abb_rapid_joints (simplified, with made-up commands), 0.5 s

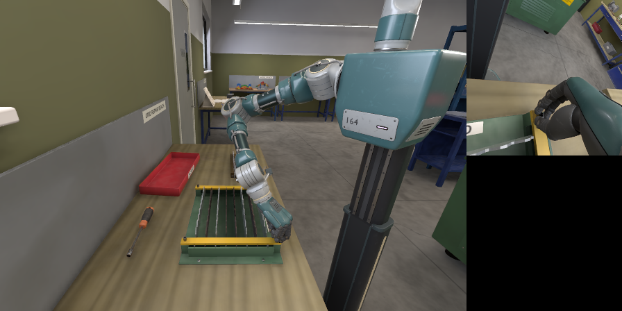R joints 50 56 -96 117 84 -47 -65, 272 -83 60, 1 -2 -100, -44 90 -2, 0, tips 17 38 124, 24 53 125, 6 51 124, -10 41 58, -21 40 52. Torso joints 878. Base. Camera 670 304 553, -47 -80 -38, -86 50 2
MoveAbsJ [49.9,55.6,-95.7,117.1,84.3,-46.8,-64.8], v10, fine, tool0;
g_MoveTo 0.0;
Set_thumb [16.7,38.1,123.7];
Set_index [24.3,53.4,125.1];
Set_middle [6.0,51.0,124.2];
Set_ring [-9.6,40.9,57.7];
Set_little [-21.3,40.2,52.4];
Set_torso [878.3];
Set_base [0.0,0.0,0.0];

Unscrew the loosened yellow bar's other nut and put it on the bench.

MoveAbsJ [59.8,36.6,-102.7,107.1,92.6,-79.5,-108.2], v200, fine, tool0;
Set_thumb [14.7,50.1,119.7];
Set_index [22.4,46.7,122.1];
Set_middle [5.8,47.4,122.5];
Set_ring [-10.6,41.9,56.7];
Set_little [-21.7,42.1,50.6];
Set_base [0.1,0.0,0.0];
